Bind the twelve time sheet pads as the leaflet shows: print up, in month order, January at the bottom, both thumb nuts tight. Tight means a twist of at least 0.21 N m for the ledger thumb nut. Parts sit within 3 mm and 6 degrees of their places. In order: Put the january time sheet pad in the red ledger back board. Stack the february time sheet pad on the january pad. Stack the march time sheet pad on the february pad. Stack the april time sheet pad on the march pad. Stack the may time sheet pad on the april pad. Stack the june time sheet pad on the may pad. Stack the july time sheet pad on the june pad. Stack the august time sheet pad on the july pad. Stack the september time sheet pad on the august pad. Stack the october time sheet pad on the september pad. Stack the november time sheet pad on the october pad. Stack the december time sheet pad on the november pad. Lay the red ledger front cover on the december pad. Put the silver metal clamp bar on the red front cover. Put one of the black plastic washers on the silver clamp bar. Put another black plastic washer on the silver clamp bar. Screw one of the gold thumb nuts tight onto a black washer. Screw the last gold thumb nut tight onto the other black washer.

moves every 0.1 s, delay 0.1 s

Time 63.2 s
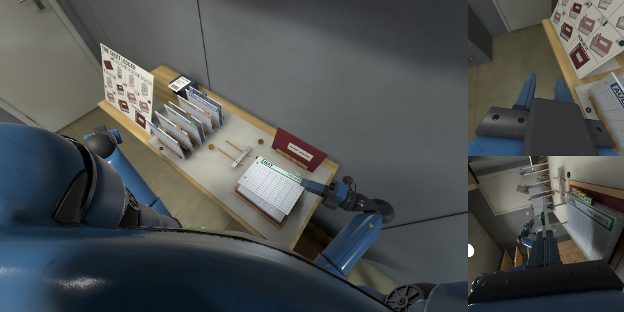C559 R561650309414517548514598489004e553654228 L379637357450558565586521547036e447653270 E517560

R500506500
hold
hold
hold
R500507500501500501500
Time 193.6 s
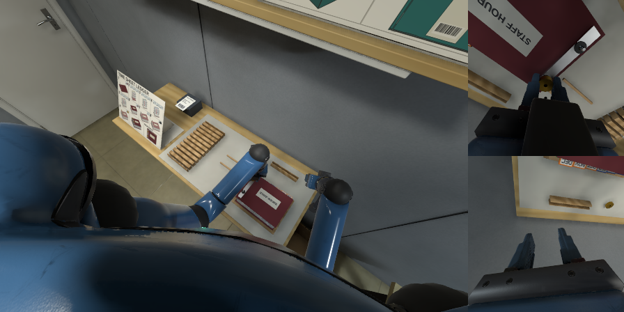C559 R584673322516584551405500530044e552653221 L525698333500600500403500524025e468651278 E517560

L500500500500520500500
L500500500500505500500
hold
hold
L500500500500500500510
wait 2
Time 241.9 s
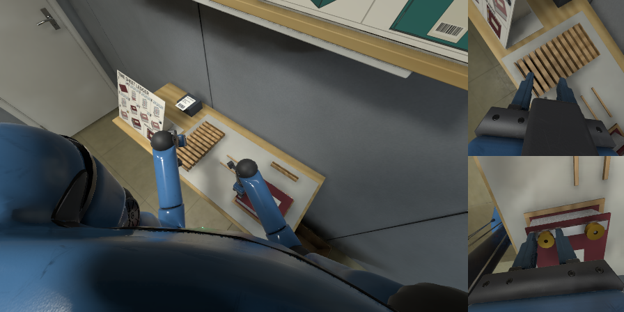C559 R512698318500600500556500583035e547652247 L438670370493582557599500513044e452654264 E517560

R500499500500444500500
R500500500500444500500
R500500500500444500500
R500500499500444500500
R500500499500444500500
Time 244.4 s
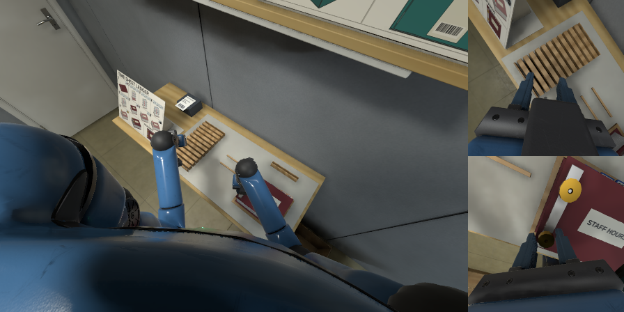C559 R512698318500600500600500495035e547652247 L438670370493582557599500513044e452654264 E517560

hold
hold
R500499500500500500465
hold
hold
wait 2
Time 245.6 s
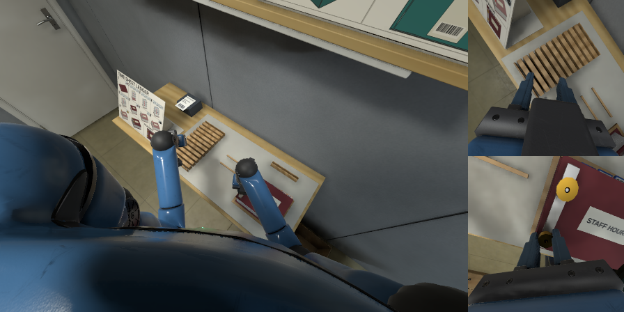C559 R512698318500600500597500474025e547652247 L438670369493582557599500513044e452654263 E517560

R500500499500556500500
R500500499500556500500
R500500500500556500500
R500500500500556500500
R500500500500556500500
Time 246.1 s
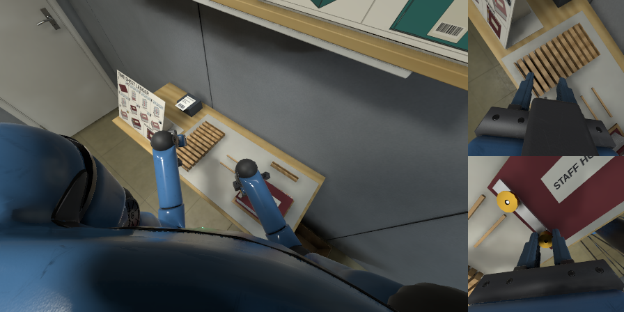C559 R512698318500600500525500403025e547652247 L438670369493582557599500513044e452654263 E517560

R500500500500556500500
R500500500500556500500
R500500500500556500500
R500500500501556500500
R500500500501556500500
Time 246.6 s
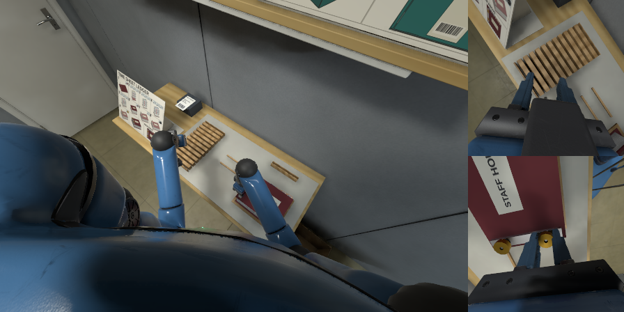C559 R512698318500600500427500431025e547652247 L438670370493582557599500513044e452654264 E517560

R500500500500556500500
R500500500500556500500
R500500500500556500500
R500500500500556500500
R500500500500556500500
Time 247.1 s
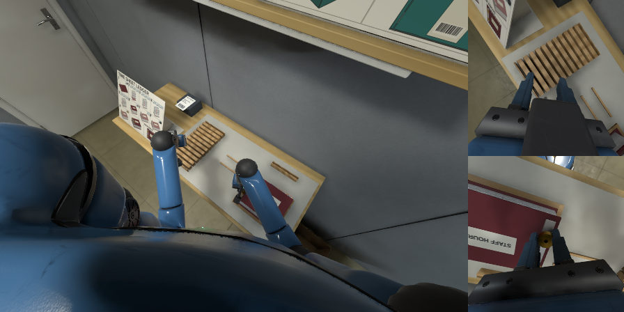C559 R512698318500600500405500530025e547652247 L438670370493582557599500513044e452654264 E517560

R500500500500556500500
R500500500500556500500
R500500500500556500500
R500500500500556500500
R500500500500556500500
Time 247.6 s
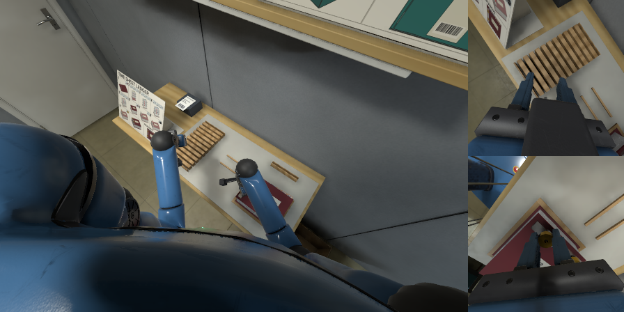C559 R512698318500600500481500598025e547652247 L438670370493582557599500513044e452654264 E517560

R500500500500556500500
R500500500500556500500
R500500500500544500500
R500500499500521500500
hold
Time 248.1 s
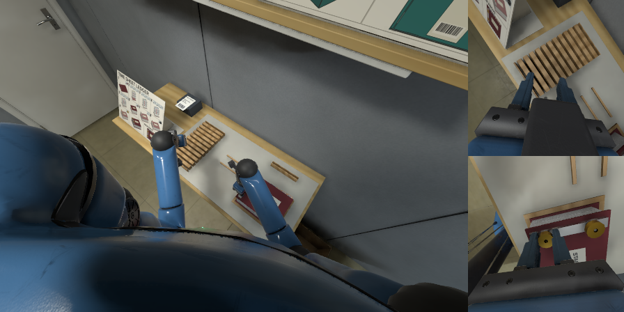C559 R512698318500600500572500570025e547652247 L438670370493582557599500513044e452654264 E517560

hold
R500500499500500500510
hold
hold
hold
R500500500500496500500
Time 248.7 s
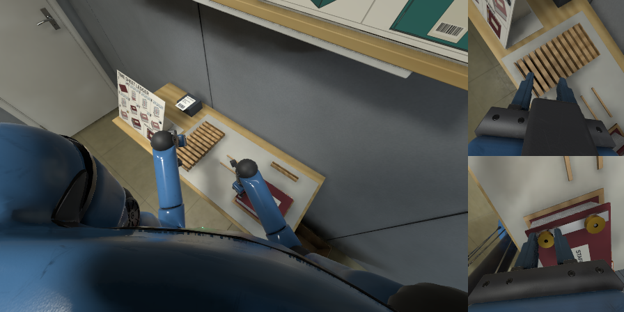C559 R512698318500600500575500566035e547652247 L438670369493582557599500513044e452654263 E517560

R500500501500476500500
R500499501500455500500
R500499500500446500500
R500500500500444500500
R500500500500444500500
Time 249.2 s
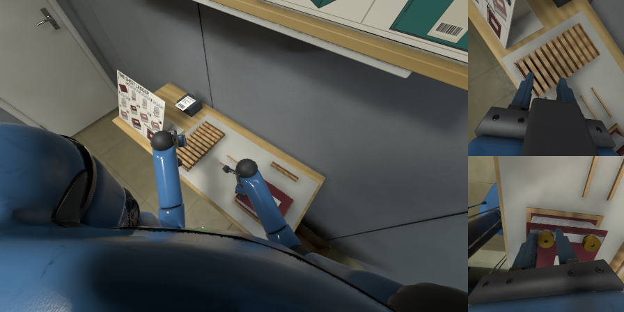C559 R512698318500600500528500596035e547652247 L438670369493582557599500513044e452654263 E517560

R500500500500444500500
R500500500500444500500
R500500500500444500500
R500499499500444500500
R500499499500444500500
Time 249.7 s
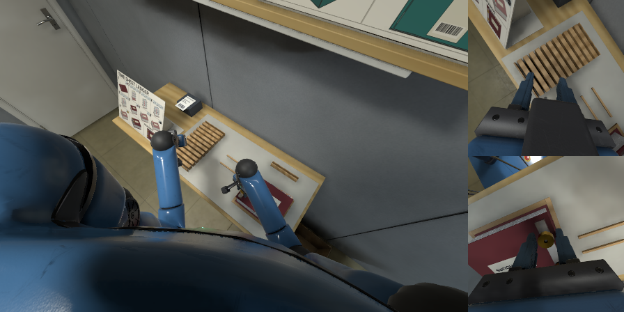C559 R512698318500600500429500570035e547652247 L438670370493582557599500513044e452654264 E517560

R500500500500444500500
R500500500500444500500
R500500500500444500500
R500500500500444500500
R500500500500444500500
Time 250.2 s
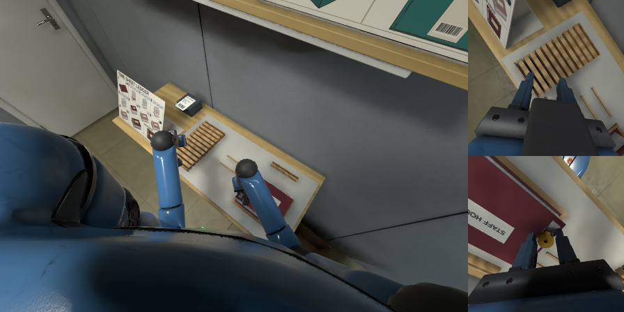C559 R512698318500600500404500472035e547652247 L438670370493582557599500513044e452654264 E517560

R500499500500444500500
R500499500500444500500
R500500500500444500500
R500500500500444500500
R500500500500445500500
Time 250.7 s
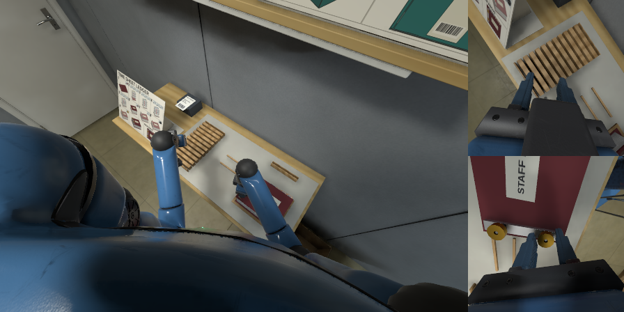C559 R512698318500600500479500402035e547652247 L438670370493582557599500513044e452654264 E517560

R500500500501444500500
R500500500501444500500
R500499499500444500500
R500499499500444500500
R500500500500444500500
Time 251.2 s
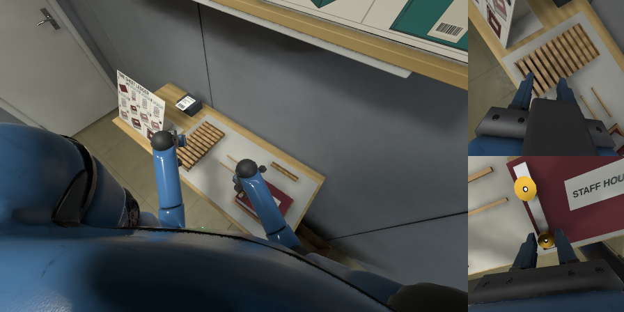C559 R512698318500600500575500434035e547652247 L438670370493582557599500513044e452654264 E517560

R500500500500448500500
R500500500500468500500
R500500500500489500500
hold
hold
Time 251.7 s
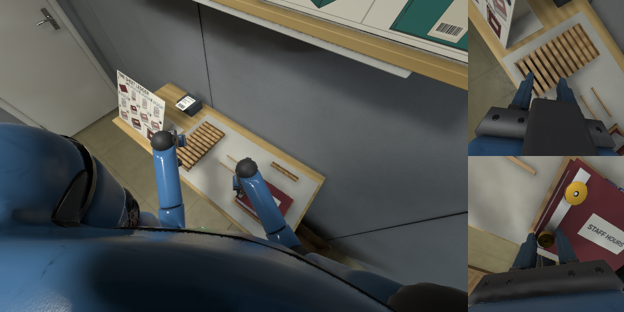C559 R512698318500600500600500500035e547652247 L438670370493582557599500513044e452654263 E517560

R500499500500501500465
hold
hold
hold
hold
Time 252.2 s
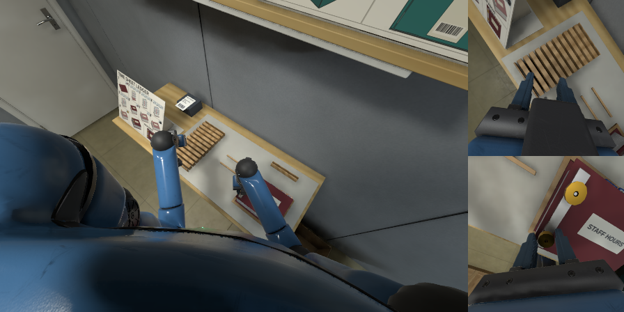C559 R512698318500600500600500499027e547652247 L438670370493582557599500513044e452654264 E517560

R500500500
R500500500500503500500
R500500500501523500500
R500500500501545500500
R500500500500554500500
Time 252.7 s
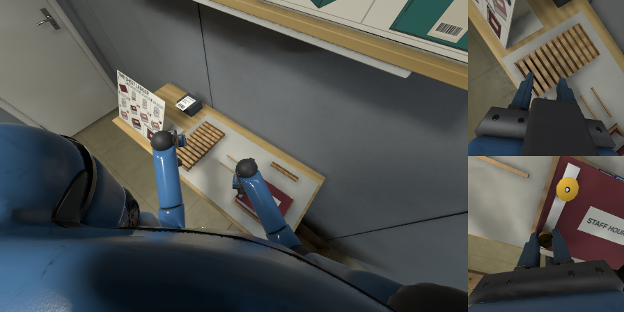C559 R512698318500600500597500475025e547652247 L438670370493582557599500513044e452654264 E517560

R500500500500556500500
R500500500500556500500
R500500500500556500500
R500500500500556500500
R500500500500556500500
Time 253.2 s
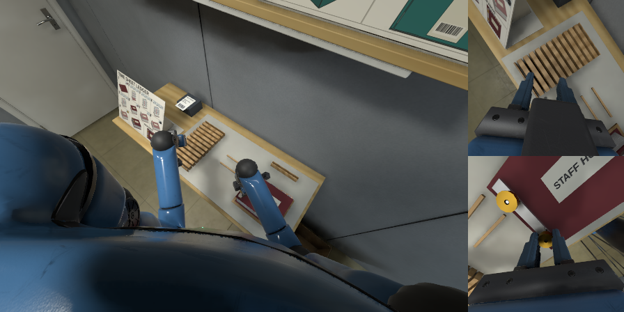C559 R512698318500600500525500403025e547652247 L438670370493582557599500513044e452654264 E517560

R500500500500556500500
R500500500500556500500
R500500500500556500500
R500500500500556500500
R500500500500556500500
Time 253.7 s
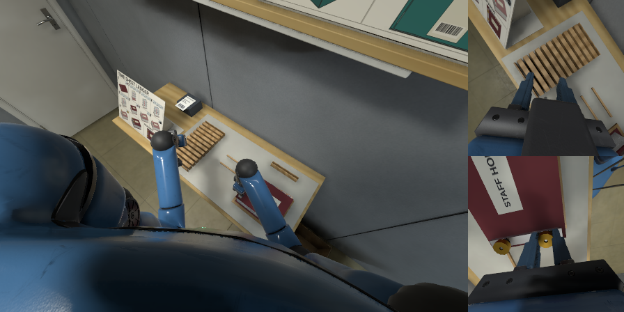C559 R512698318500600500427500431025e547652247 L438670370493582557599500513044e452654264 E517560

R500500499500556500500
R500500499500556500500
R500500499500556500500
R500500499500556500500
R500500500500556500500
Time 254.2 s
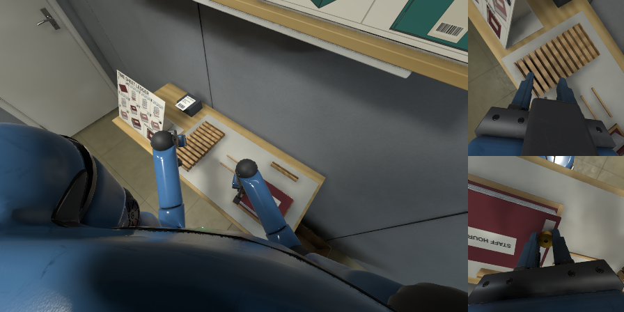C559 R512698318500600500405500531025e547652247 L438670369493582557599500513044e452654263 E517560

R500500500500556500500
R500500500500556500500
R500500500500556500500
R500500500500556500500
R500500500500556500500
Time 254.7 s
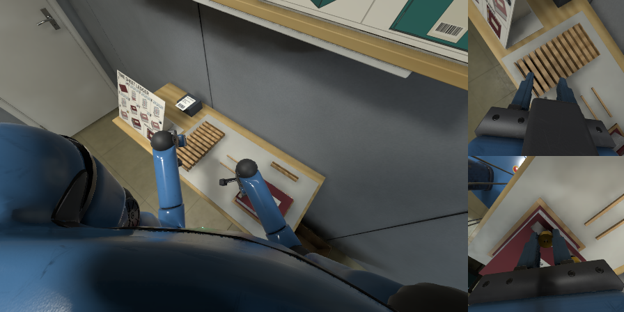C559 R512698318500600500481500598025e547652247 L438670370493582557599500513044e452654264 E517560

R500500500500556500500
R500500500500556500500
R500500500500552500500
R500500500500533500500
hold
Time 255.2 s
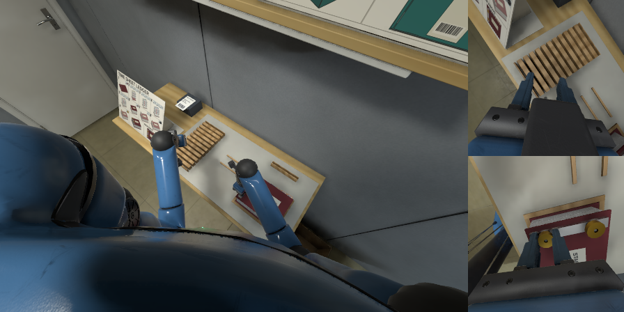C559 R512698318500600500572500570025e547652247 L438670370493582557599500513044e452654264 E517560

R500500500500502500500
hold
hold
R500500500500500500510
hold
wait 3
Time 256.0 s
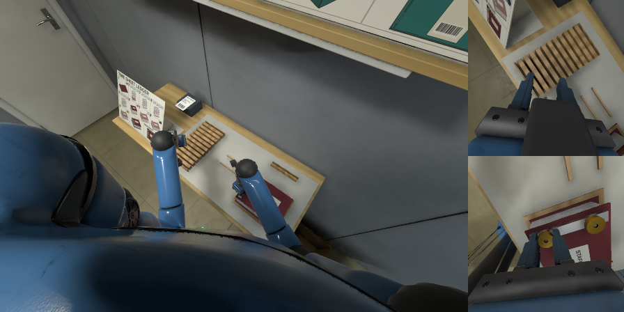C559 R512698318500600500575500566032e547652247 L438670370493582557599500513044e452654264 E517560

hold
R500500499500496500500
R500500499500476500500
R500500500500455500500
R500499500500446500500
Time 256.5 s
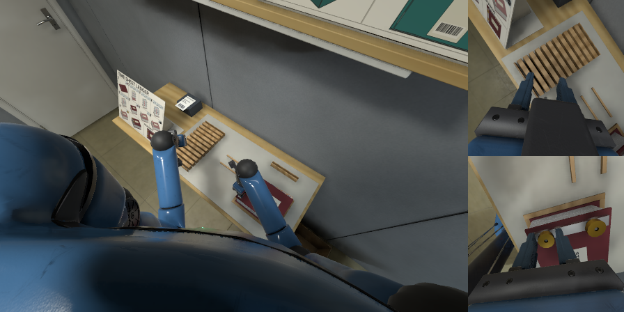C559 R512698318500600500564500577035e547652247 L438670370493582557599500513044e452654264 E517560

R500499500500444500500
R500500500500444500500
R500500500500444500500
R500500500500444500500
R500500500500444500500
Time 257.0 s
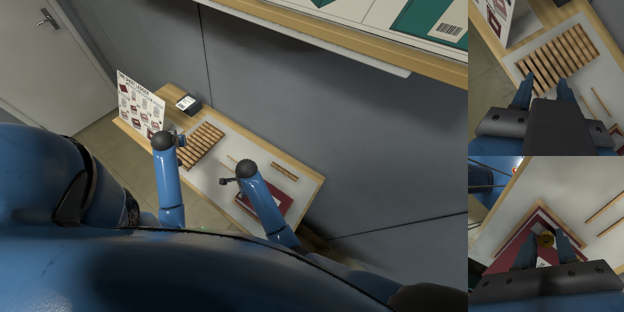C559 R512698318500600500464500593035e547652247 L438670370493582557599500513044e452654264 E517560

R500500500500444500500
R500500500500444500500
R500499500500445500500
R500499500500444500500
R500500500500444500500
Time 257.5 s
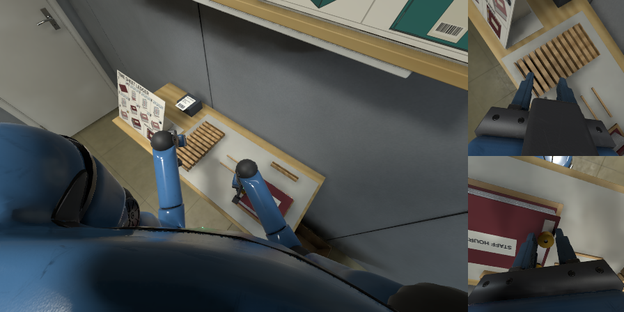C559 R512698318500600500401500514035e547652247 L438670370493582557599500513044e452654264 E517560

R500500500500444500500
R500500500500444499500
R500500500500444499500
R500500499500444500500
R500499499500444500500
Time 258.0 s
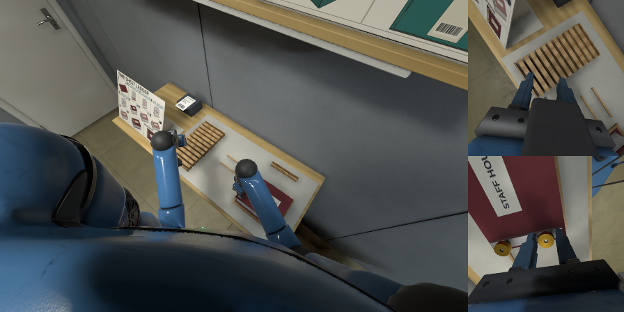C559 R512698318500600500440500420035e547652247 L438670370493582557599500513044e452654264 E517560

R500499500500445500500
R500500500500444500500
R500500500500444500500
R500500500500444500500
R500500500500444500500
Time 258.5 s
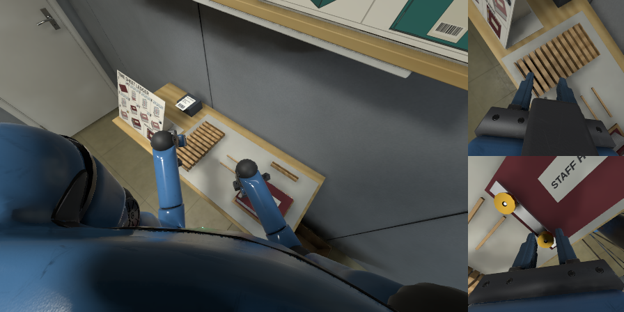C559 R512698318500600500541500409035e547652247 L438670370493582557599500513044e452654264 E517560

R500500500500444500500
R500499500500444500500
R500499500500448500500
R500500500500468500500
R500500500500489500500
